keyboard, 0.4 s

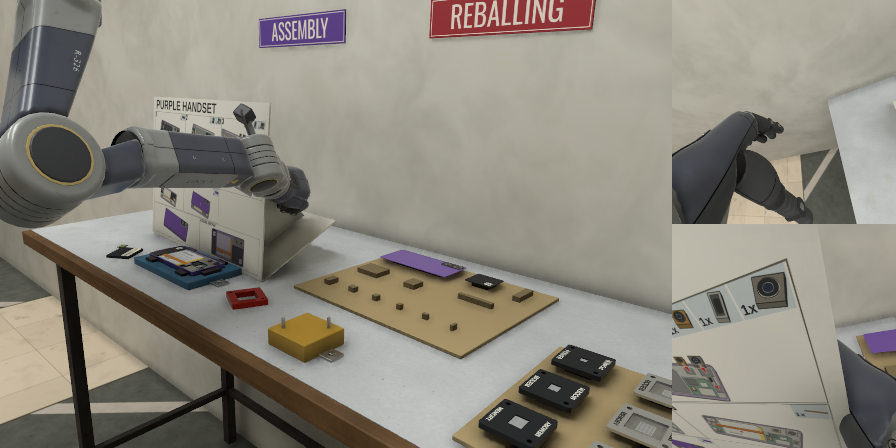R -121 208 980, -47 54 70, 82 -4 57, 32, tips 15 14 109, 15 80 109, 6 43 74, -10 40 66, -22 39 59. L -609 -111 1266, 0 100 0, -40 0 -92, 96, tips 15 12 123, 21 -106 124, 4 -106 125, -13 -107 122, -28 -104 102. Base. Camera 335, 0 25 97, 100 -1 0

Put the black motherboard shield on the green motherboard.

R> a64 r28 w2 q9 l7
